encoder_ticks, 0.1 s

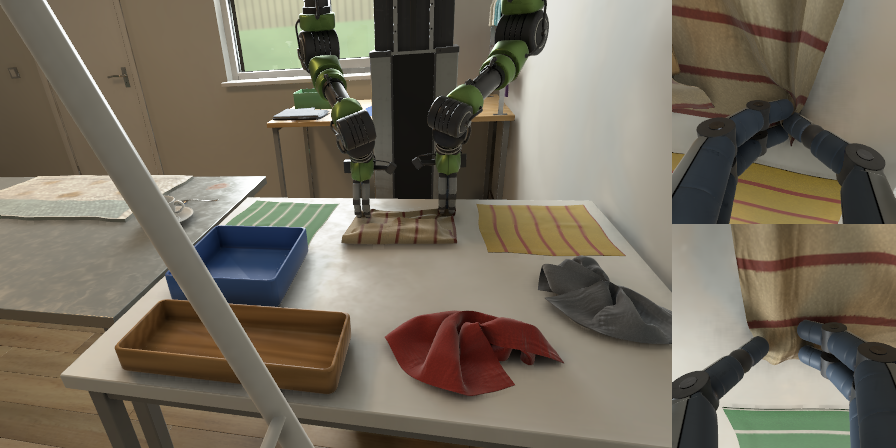R joints -27 -16 85 17 -105 25, 222 -116 17, 0 0 -100, 100 1 0, 23, tips 0 -21 146, 12 19 147, -12 19 147. L joints -35 -18 90 17 -99 32, 232 92 28, 14 0 -99, -99 3 -14, 0, tips 0 8 144, 12 -1 145, -12 -2 145. Torso joints 810. Base. Camera 1228 40 451, -88 -21 -42, -19 98 -7
1746,1865,3010,2239,857,2333,23,0,-21,146,12,19,147,-12,19,147,1653,1842,3066,2236,923,2408,0,0,8,144,12,-1,145,-12,-2,145,810,0,0,2048

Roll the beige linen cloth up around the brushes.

1750,1870,3002,2237,858,2328,13,0,-15,146,12,14,147,-12,14,147,1654,1842,3067,2236,922,2408,0,0,-14,131,12,16,136,-12,14,136,810,0,0,2048
